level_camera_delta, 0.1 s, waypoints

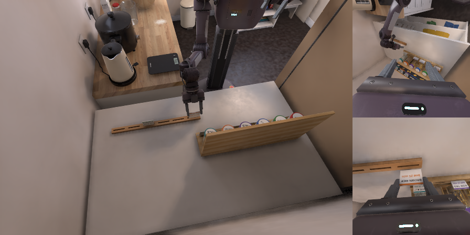R 66 792 479, 10 83 -54, 99 -1 17, 61. L 411 450 807, -47 76 -45, 84 54 5, 80. Base. Camera 862, -4 87 50, 100 4 0

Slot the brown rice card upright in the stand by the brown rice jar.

R546486471492499495496 L501500500 B500500500
